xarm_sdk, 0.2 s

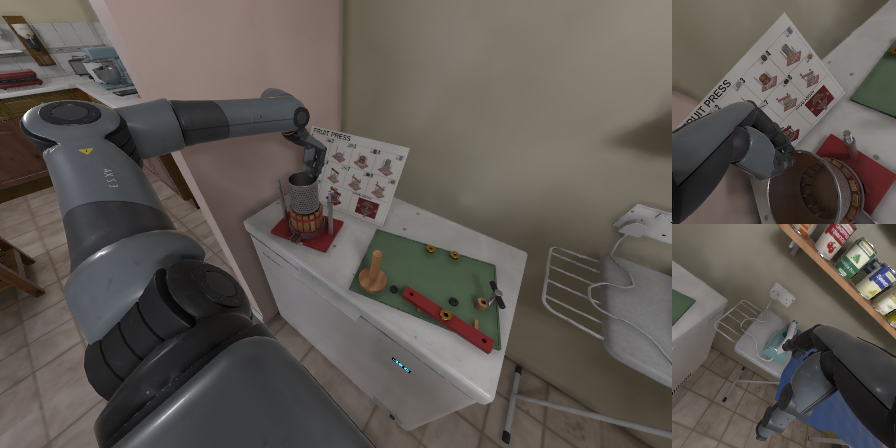R 467 -413 364, 0 0 -100, 100 0 0, 96, tips 17 -13 122, 29 106 123, 6 107 125, -18 107 121. L 534 525 220, -14 -2 -99, -99 4 14, 0, tips 16 -40 123, 24 -52 125, 6 -52 125, -12 -45 120. Base. Head 42 43. Camera 112 55 592, 54 48 -69, 67 -75 0
right.set_servo_cartesian([466.9, -413.2, 364.4, -180.0, 0.0, 90.0])
right.set_gripper_position(850)
right.move_thumb(16.8, -12.7, 121.9)
right.move_index(29.1, 106.0, 123.5)
right.move_middle(5.6, 107.0, 124.6)
right.move_ring(-18.0, 106.8, 121.1)
left.set_servo_cartesian([533.8, 525.4, 220.5, 171.9, -1.5, -91.8])
left.set_gripper_position(0)
left.move_thumb(16.4, -39.5, 123.1)
left.move_index(23.9, -51.7, 124.8)
left.move_middle(5.6, -52.2, 124.5)
left.move_ring(-12.4, -45.2, 119.8)
base.move(0.0, 0.0, 0.0)
head.move(41.7, 43.3)

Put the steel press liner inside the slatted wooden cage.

right.set_servo_cartesian([466.6, -413.6, 364.4, -180.0, 0.0, 90.0])
left.set_servo_cartesian([533.7, 525.2, 216.6, 171.8, -1.5, -91.8])
left.move_thumb(23.7, -75.7, 103.0)
left.move_index(21.9, -29.3, 112.9)
left.move_middle(5.6, -40.4, 117.8)
left.move_ring(-12.4, -43.1, 118.7)
